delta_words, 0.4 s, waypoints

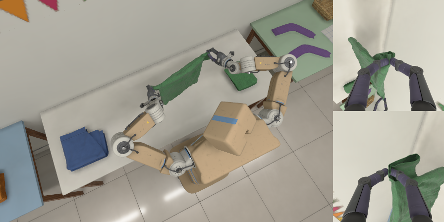R 243 1058 755, -53 42 74, 25 91 -34, 0, tips 0 -7 147, 0 8 147. L -107 1058 499, -14 67 73, -53 -67 52, 0, tips 0 10 144, 0 -6 144. Base. Camera 1512, -2 94 33, 100 2 0

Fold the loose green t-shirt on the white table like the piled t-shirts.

R left 3 down 48 away 10 tipnear 5 cw 1 tipright 3t500528483i500462475 L left 9 down 48 away 16 tipnear 4 tipright 1t500481490i500527484 B500500500
